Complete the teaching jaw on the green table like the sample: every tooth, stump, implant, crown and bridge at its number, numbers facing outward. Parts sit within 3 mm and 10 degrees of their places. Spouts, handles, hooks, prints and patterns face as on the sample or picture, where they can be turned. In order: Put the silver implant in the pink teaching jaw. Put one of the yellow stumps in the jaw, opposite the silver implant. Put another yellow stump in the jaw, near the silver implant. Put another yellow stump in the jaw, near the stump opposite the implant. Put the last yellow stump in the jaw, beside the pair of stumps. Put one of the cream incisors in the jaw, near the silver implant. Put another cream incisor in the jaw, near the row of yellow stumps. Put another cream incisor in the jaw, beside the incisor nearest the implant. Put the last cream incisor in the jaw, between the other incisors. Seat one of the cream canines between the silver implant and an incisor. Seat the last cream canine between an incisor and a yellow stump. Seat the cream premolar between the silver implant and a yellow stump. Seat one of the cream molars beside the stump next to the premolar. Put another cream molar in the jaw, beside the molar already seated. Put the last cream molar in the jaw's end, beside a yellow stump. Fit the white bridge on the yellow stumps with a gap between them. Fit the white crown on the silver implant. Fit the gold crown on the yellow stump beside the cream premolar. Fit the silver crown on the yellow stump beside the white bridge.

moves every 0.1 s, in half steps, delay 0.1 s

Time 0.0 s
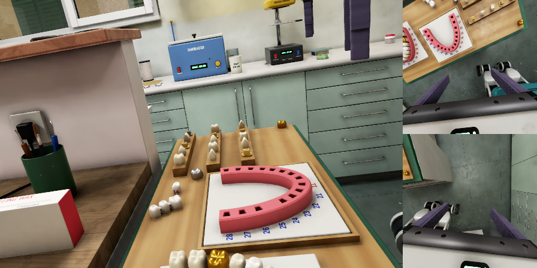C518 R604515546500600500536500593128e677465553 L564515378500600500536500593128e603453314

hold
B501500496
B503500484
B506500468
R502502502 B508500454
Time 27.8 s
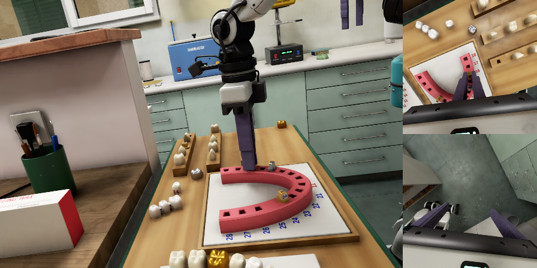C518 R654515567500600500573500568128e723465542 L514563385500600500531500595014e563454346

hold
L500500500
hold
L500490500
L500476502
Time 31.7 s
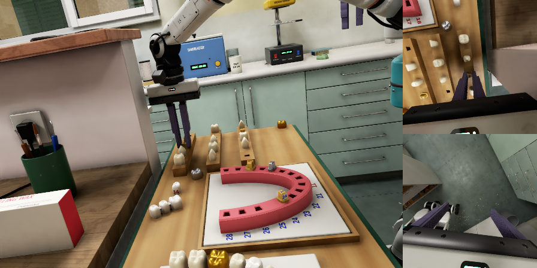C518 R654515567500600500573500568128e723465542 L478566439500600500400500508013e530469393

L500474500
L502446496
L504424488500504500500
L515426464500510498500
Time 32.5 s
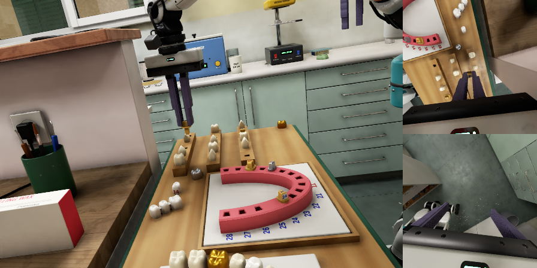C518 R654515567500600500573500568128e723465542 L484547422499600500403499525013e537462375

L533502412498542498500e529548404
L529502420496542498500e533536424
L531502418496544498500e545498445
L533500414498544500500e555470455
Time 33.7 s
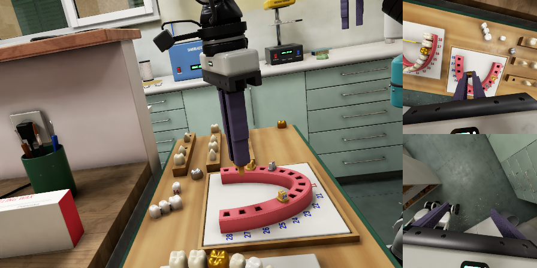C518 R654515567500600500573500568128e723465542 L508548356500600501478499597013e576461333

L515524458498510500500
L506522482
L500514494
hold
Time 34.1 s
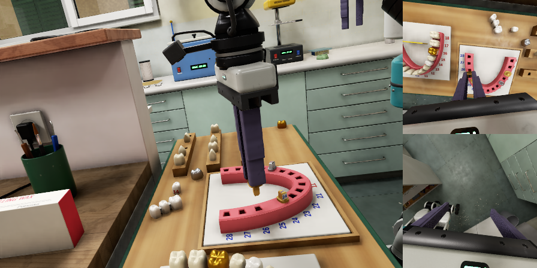C518 R654515567500600500573500568128e723465542 L511552349500600501484499599013e581463331

hold
hold
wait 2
L500510500
L502518500
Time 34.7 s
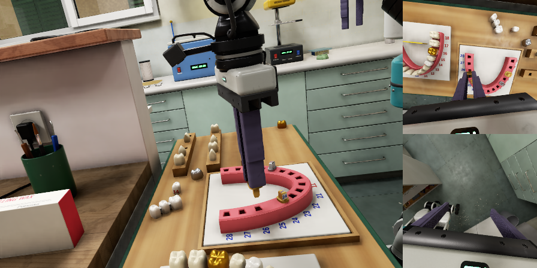C518 R654515567500600500573500568128e723465542 L511553349500600500484500599013e581463331

L500522502
L500520502
L500518500
L500516500
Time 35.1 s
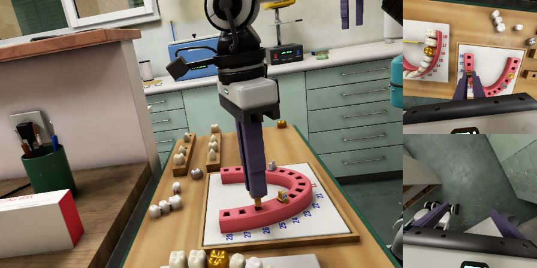C518 R654515567500600500573500568128e723465542 L511557349500600500484500599013e580464331

L500516500
L500520500
L500530500
L500536500
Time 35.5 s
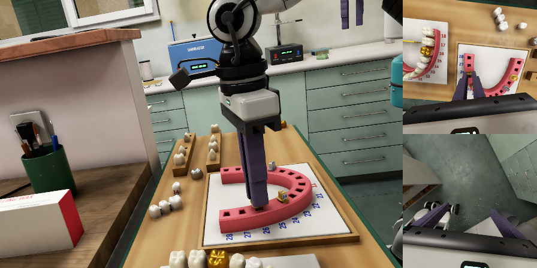C518 R654515567500600500573500568128e723465542 L511561349500600500484500599013e578465331

L500524500
L500522500
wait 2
L500512500
L500504500500500498510
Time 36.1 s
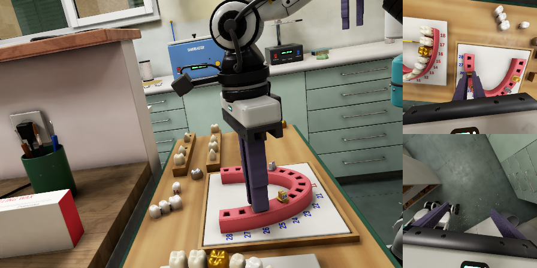C518 R655515567500600500573501568128e723465542 L511563349499600500484500599013e578465331

L500502500500500498509
hold
hold
hold
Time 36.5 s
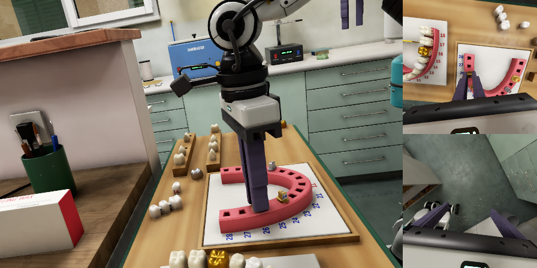C518 R654515567500600500573500568128e723465542 L511563349500600500484500599014e578465331

L500500500
L500498500
L500488500
L500474502
L502456510500504500500
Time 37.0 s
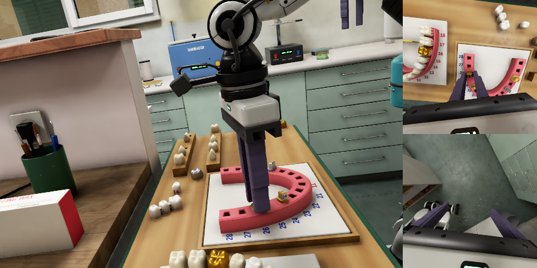C518 R654515567500600500573500568128e723465542 L511562349500600500484500599022e578465331

L502448524500510500507
L503464554500522500500
L507486584500534500500
L508498608500550500500
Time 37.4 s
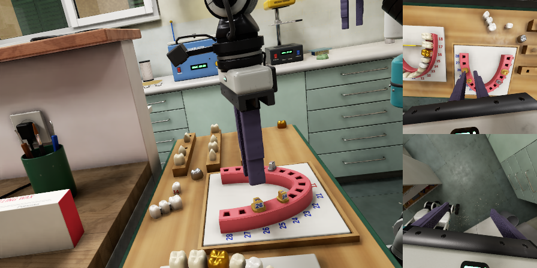C518 R654515567500600500573500568128e723465542 L512553355500600500493500600023e579463331

L508500620500562500500
L508500626500570500500
L510502626500574498500
L510502626502574498500
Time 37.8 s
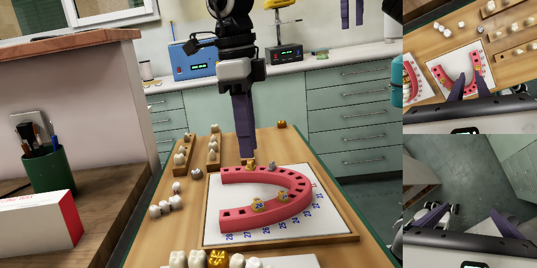C518 R654515567500600500573500568128e723465542 L514552381500600499538501593029e569467334

L510500624502572500500
L508500612502564500500
L507502598502558500500
L505502592502554500500
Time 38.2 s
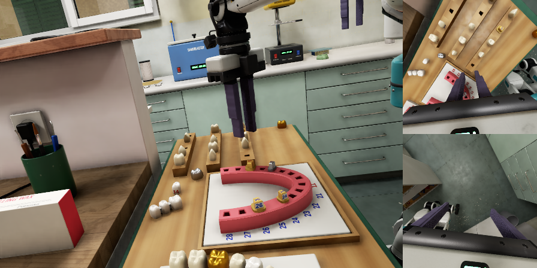C518 R654515567500600500573500568128e723465542 L516552407500600499580500560029e550482341

L507502594502552500500e431638585
L507500596502552500500e443598597
L509500600500552500500e450554601
L508506604500548500500e459526599
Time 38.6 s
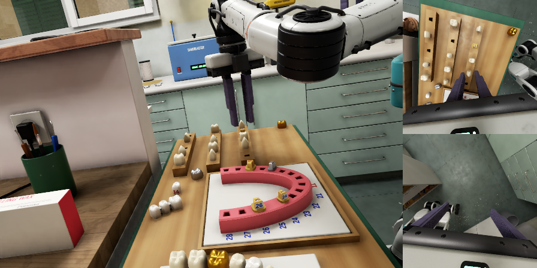C518 R654515567500600500573500568128e723465542 L517552428500600500597500522029e535509359

L507518590500536500500e471506578
L505534560500522500500e485496540
L502536528502510502500e496496510
L500524508e500498498
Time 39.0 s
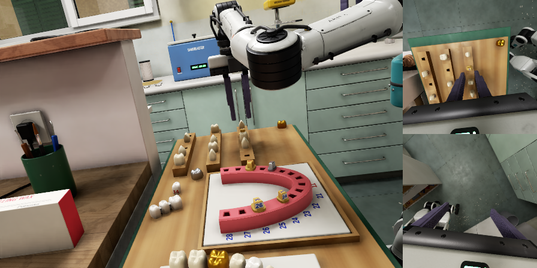C518 R654515567500600500573500568128e723465542 L519556447501600499600499494029e529511376

L500512500502500500500
L500504500
hold
hold
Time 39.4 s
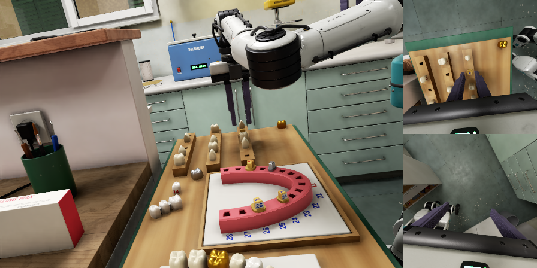C518 R654515567500600500573500568128e723465542 L519560448500600500600500493029e529511376

hold
L500510500
L500518500
L500526500
L500528500
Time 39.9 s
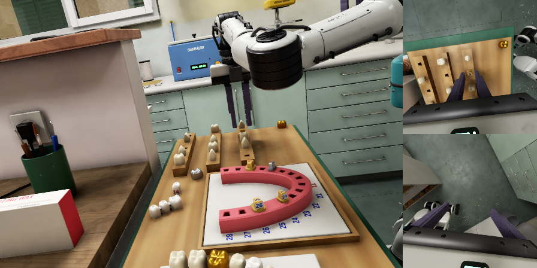C518 R654515567500600500573500568128e723465542 L519562448500600500600500493029e529512375

L500520500
L500510500500500500470
L500504500
hold
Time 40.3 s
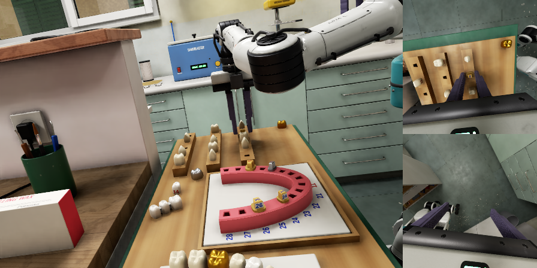C518 R654515567500600500573500568128e723465542 L519566448500600500600500493029e529513375

hold
hold
hold
L500498500
L500490500
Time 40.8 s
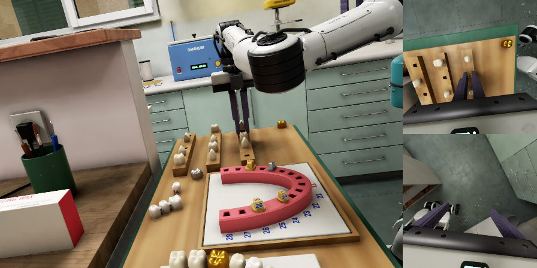C518 R654515567500600500573500568128e723465542 L519566448500600500600500493013e529513375

L500476500
L500452496
L500430490500502500500
L496428470498508500500
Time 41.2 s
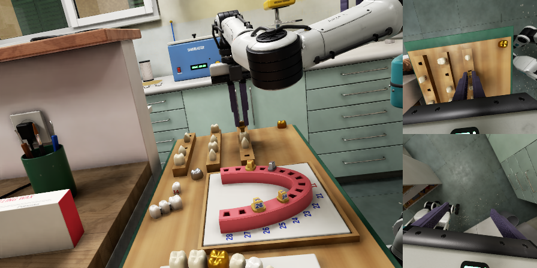C518 R654515567500600500573500568128e723465542 L519559447500600501600500493013e529512375

L491440444498516500500
L487464414500526498500
L486488394500536498500
L484498384500546500500
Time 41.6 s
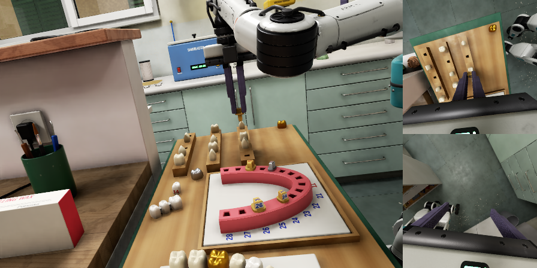C518 R654515567500600500573500568128e723465542 L517548433500600500597500477013e531506366

L484500384500554500500
L484500382498558500500
L484500382498560500500
L484500382500560500500e581452435
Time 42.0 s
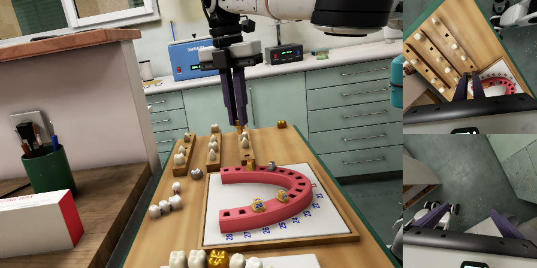C518 R654515567500600500573500568128e723465542 L513548406500600500580500440013e546493343

L484500382500560500500e579460447
L482500382500562502500e573468459
L484500382498562500500e564478467
L484498382498556500500e554486475
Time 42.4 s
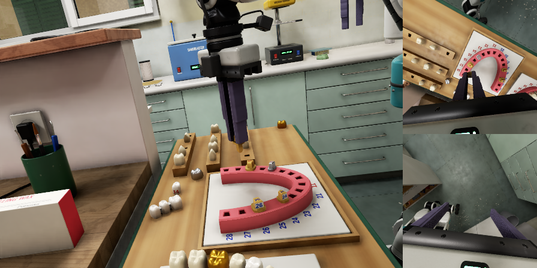C518 R654515567500600500573500568128e723465542 L509548380500600501544500410013e564483331

L484500384498550500500e546490481
L484502392500542502500e538498485
L485504406500532502500
L491514434498520500500
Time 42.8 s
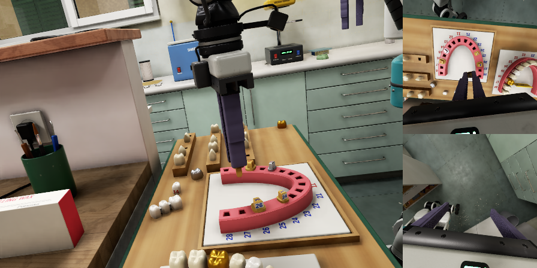C518 R654515567500600500573500568128e723465542 L506548355500600501511501401013e574482326

L495524462498510500500
L496522484
L498514496
hold
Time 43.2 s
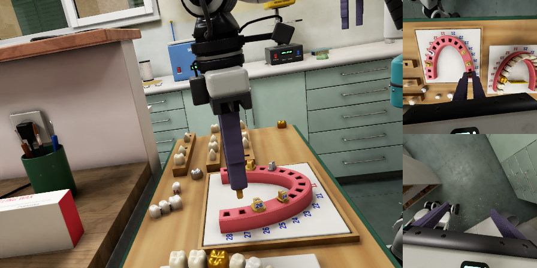C518 R654515567500600500573500568128e723465542 L505552348500600500505500400013e576482325

hold
L500500502500502500500
hold
hold
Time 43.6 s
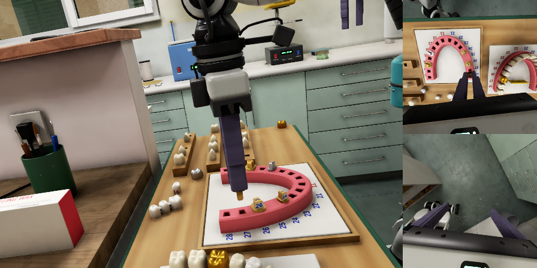C518 R654515567500600500573500568128e723465542 L505553348500600500504500400013e576482325

hold
L500508500
L500518500
L500522500
L500520500
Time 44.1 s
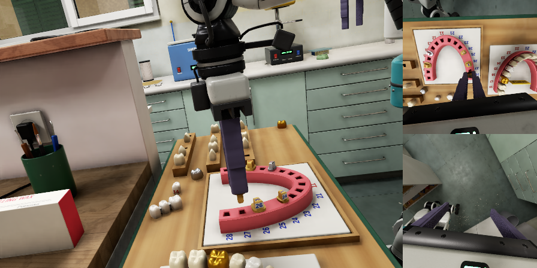C518 R654515567500600500573500568128e723465542 L505555348500600500504500400013e576482325

L500518500
L500516500
L500518500
L500522500
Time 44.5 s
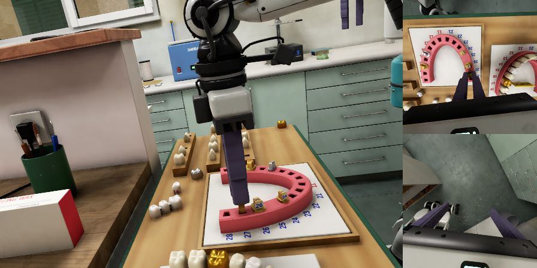C518 R654515567500600500573500568128e723465542 L505559348500600500504500400013e576483325

L500530500
L500534500
L500524500
hold
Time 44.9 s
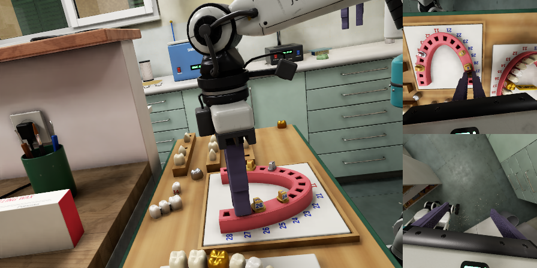C518 R655515567500600500573500568128e723465542 L505563348500600500504500400013e575483325

hold
hold
L500512500
L500504500500502498510
L500502500500502498508
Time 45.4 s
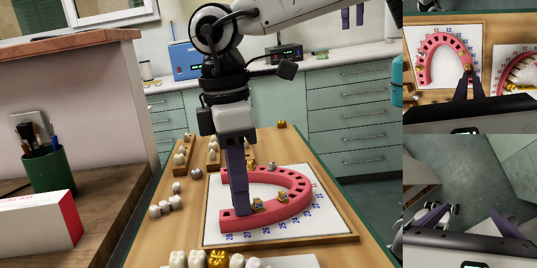C518 R655515567500600500573501568128e723465542 L505563348499600500504500400013e575483325

hold
hold
hold
hold
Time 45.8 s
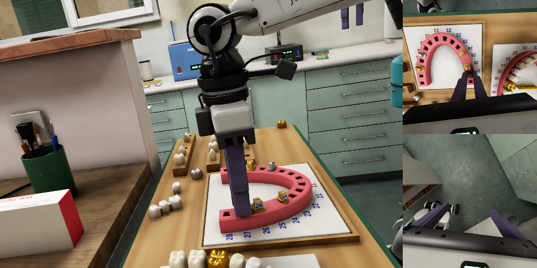C518 R654515567500600500573500568128e723465542 L505563348500600500503500400021e575483326

L500500498
L500488498
L500474500
L502456510500498500500
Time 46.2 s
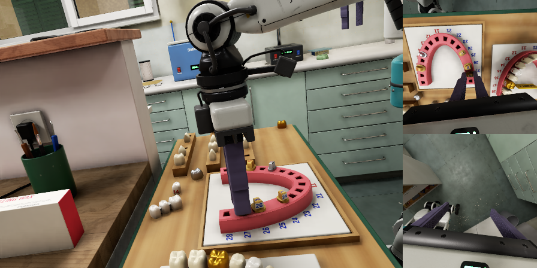C518 R654515567500600500573500568128e723465542 L505561348500600500503500400021e575483326

L504448524500494500512
L507462554500488500500
L511484584500482500500
L514498608500472500500
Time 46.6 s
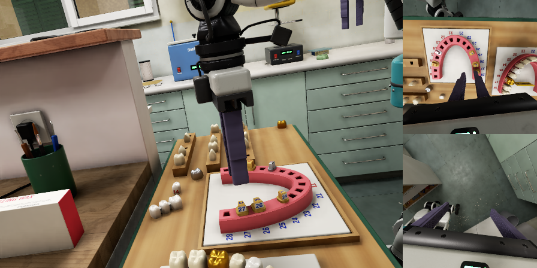C518 R654515567500600500573500568128e723465542 L506552357500600500510500400033e575482326

L516500620500460500500
L518500624500452500500e442520525
L518502626502446498500
L516502626502442500500
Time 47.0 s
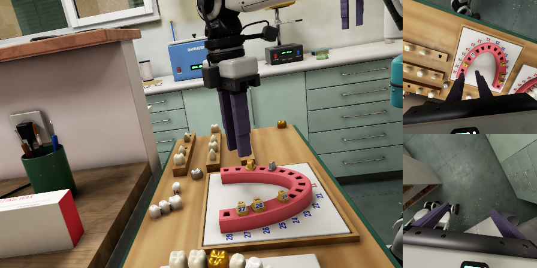C518 R654515567500600500573500568128e723465542 L510552383500600499540500408033e565484330

L516500624500440500500
L516500624500440500500
L516502624502442500500
L516502624502442500500
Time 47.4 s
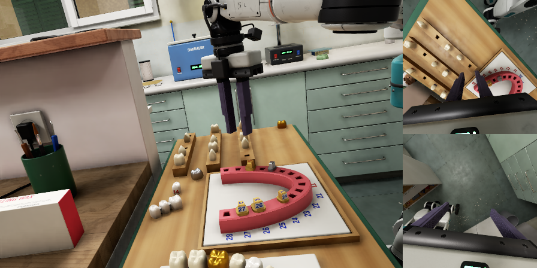C518 R654515567500600500573500568128e723465542 L514552411500600499576500435033e548493342

L516500626502442500500
L516500626502446500500e438546615
L516500624500452500500e450536619
L516502618500462500500e462520615
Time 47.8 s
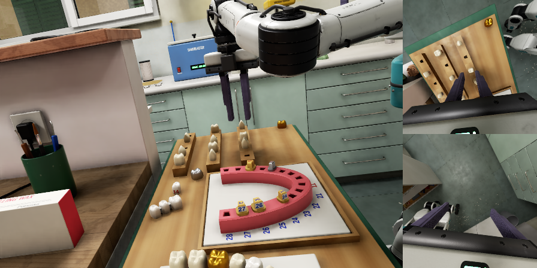C518 R654515567500600500573500568128e723465542 L517552439500600500596500471033e532505365

L516508606502472500500e475496598
L511520578502482500500e487492560
L507532546502490500500e496502530
L504530520e500508508
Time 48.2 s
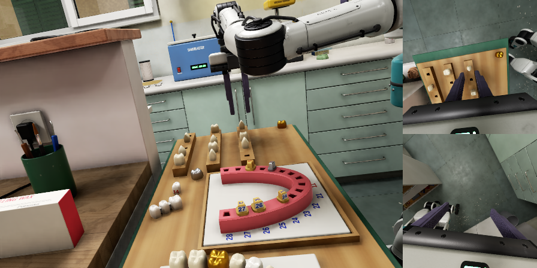C518 R654515567500600500573500568128e723465542 L520555459500600499599500490033e526507386

L500518506e500504500
L498508500
hold
L500500500
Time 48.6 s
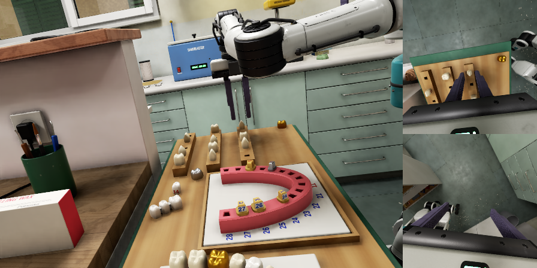C518 R654515567500600500573500568128e723465542 L520559461500600500600500490033e526508388

hold
hold
L500510500500498500500
L498522498500496500500
L498530498500496500500
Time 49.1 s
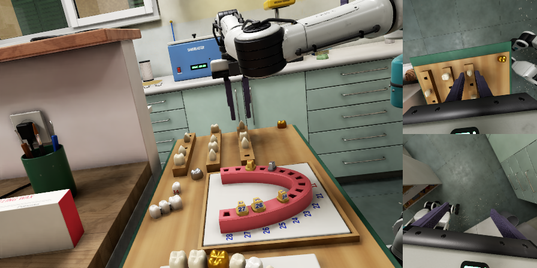C518 R654515567500600500573500568128e723465542 L521560461500600500600500491033e526508387

L498530500
L500522502
L502514500500500500474
hold
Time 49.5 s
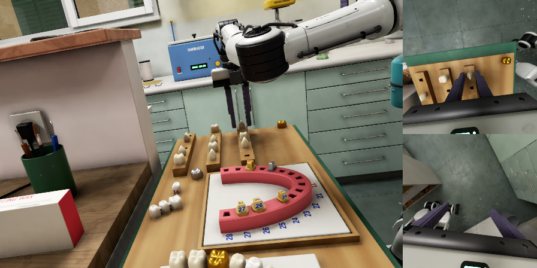C518 R654515567500600500573500568128e723465542 L520566461500600500600500493033e526510387

hold
hold
hold
hold
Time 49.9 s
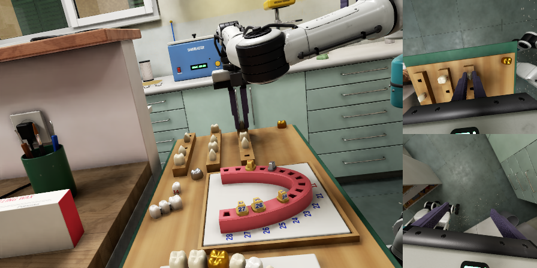C518 R654515567500600500573500568128e723465542 L520567461500600500600500493015e526510386

L500498500
L500488500
L500472498
L500444490
L502424474498498500500
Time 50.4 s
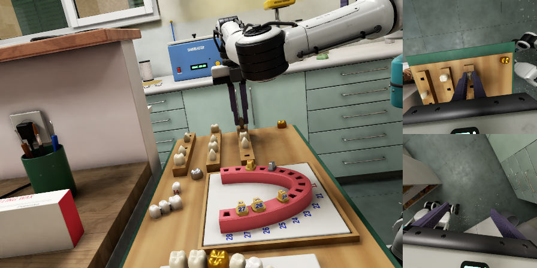C518 R654515567500600500573500568128e723465542 L520562460500600500600500493015e526509387

L507428442498492500500
L513448410500488500500
L516472386500482500500
L516492374498476498500
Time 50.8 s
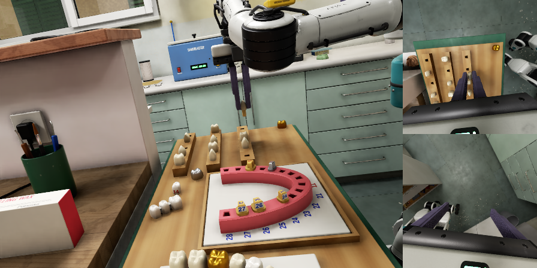C518 R654515567500600500573500568128e723465542 L522548445499600501600501500015e528504376

L518500372498470498500
L518500372500466498500
L518500370500464498500
L518502370498462498500e610458396
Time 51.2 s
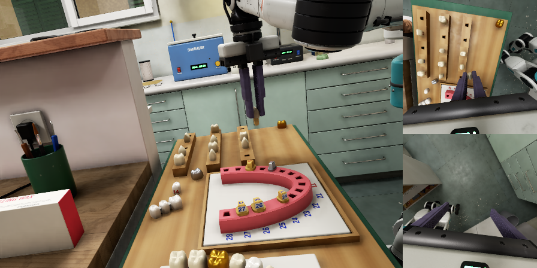C518 R654515567500600500573500568128e723465542 L526548417500600501597500523015e542497348

L518500372498466498500e617466412
L516500374498472500500
L516500378498478500500
L514502388498482500500
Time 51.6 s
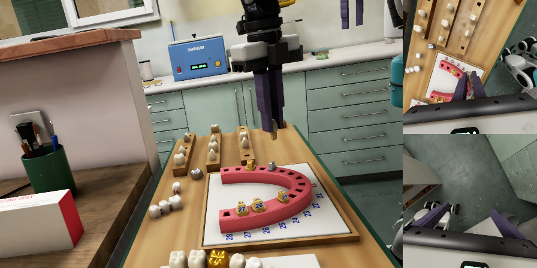C518 R654515567500600500573500568128e723465542 L529548389500600500589500546015e568488328

L509512418500488500500
L507524450
L502522476498498500500
L500516492
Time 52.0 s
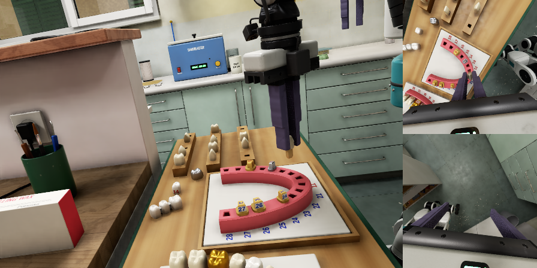C518 R654515567500600500573500568128e723465542 L531551373500600501585500552015e586485322

Le498506500
L500502502
hold
hold
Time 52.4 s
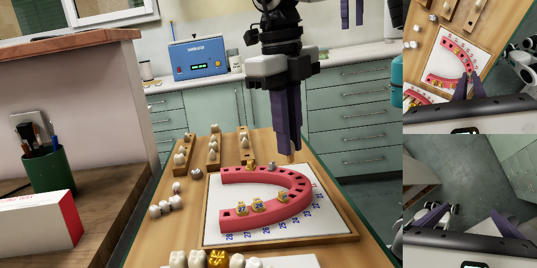C518 R654515567500600500573500568128e723465542 L531553373500600500585500553015e587486322

hold
L500508500
L500518500500498500500
L500522500
L500520500
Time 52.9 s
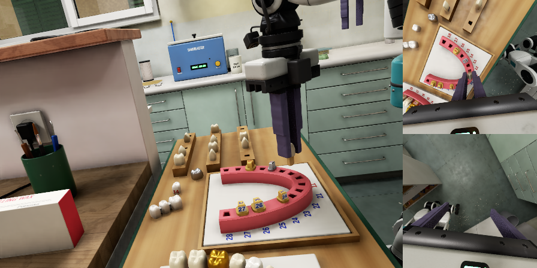C518 R654515567500600500573500568128e723465542 L531555373500600500585500553015e587486322

L500516500
L500514500
L500518500
L500522500
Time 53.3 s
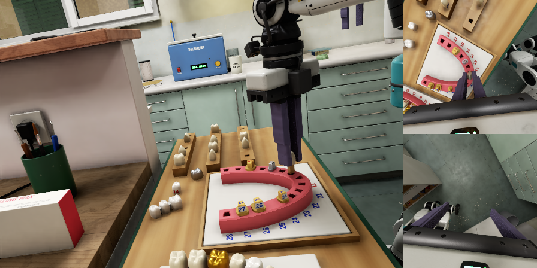C518 R654515567500600500573500568128e723465542 L531559373500600500585500553015e586486322

L500532500
L500538500
L500532500
hold
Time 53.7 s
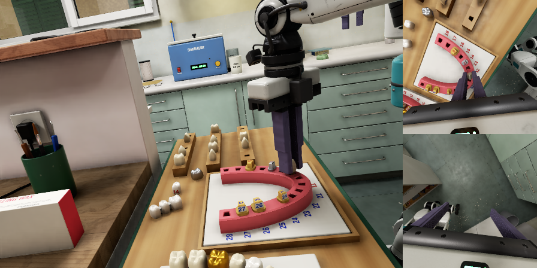C518 R655515567500600500573500568128e723465542 L531563373499600500585501553015e586486322

hold
L500508500
L500502500500500498510
hold
hold
